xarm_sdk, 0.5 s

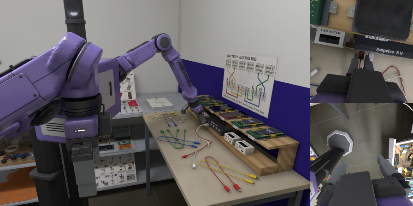R 280 -360 315, 0 0 -100, 42 -91 0, 94. L 504 546 71, 41 21 -89, 45 -90 0, 20. Base. Camera 479 -655 556, -22 93 -30, 97 22 -1
right.set_servo_cartesian([279.7, -359.6, 314.7, -179.9, -0.1, 24.9])
right.set_gripper_position(850)
left.set_servo_cartesian([504.4, 546.4, 70.6, -179.9, -27.3, 26.4])
left.set_gripper_position(178)
base.move(0.0, 0.0, 0.0)

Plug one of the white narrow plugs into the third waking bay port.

right.set_servo_cartesian([279.1, -359.8, 314.8, -179.9, -0.1, 24.9])
left.set_servo_cartesian([460.7, 524.8, 130.7, -179.9, -27.4, 26.4])
left.set_gripper_position(224)
